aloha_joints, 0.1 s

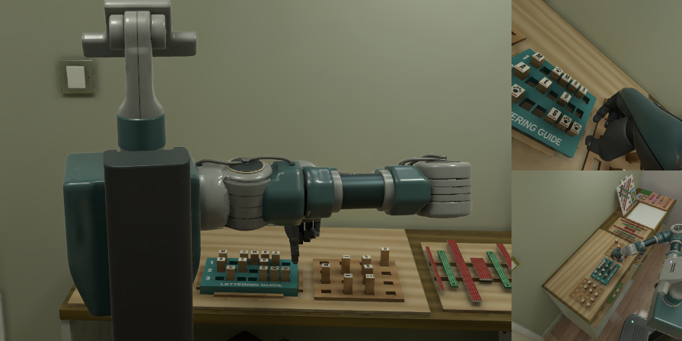R joints 96 94 -112 133 -136 60 -115, 414 -336 90, 0 -1 -100, 97 -22 0, 12, tips 15 27 124, 15 67 125, 6 43 74, -10 40 66, -22 39 60. Torso joints 661. Base. Camera -1240 45 830, 94 -17 -31, -17 -98 0
[1.683, 1.642, -1.961, 2.314, -2.368, 1.042, -2.006, 0.13, 0.015, 0.027, 0.124, 0.015, 0.067, 0.125, 0.006, 0.043, 0.074, -0.010, 0.040, 0.066, -0.022, 0.039, 0.060, 0.661, 0.000, 0.000, 0.000]

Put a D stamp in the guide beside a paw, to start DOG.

[1.759, 1.786, -1.968, 2.216, -2.201, 0.931, -2.324, 0.13, 0.015, 0.027, 0.124, 0.015, 0.066, 0.125, 0.006, 0.043, 0.074, -0.010, 0.041, 0.066, -0.021, 0.039, 0.060, 0.661, 0.000, 0.000, 0.000]
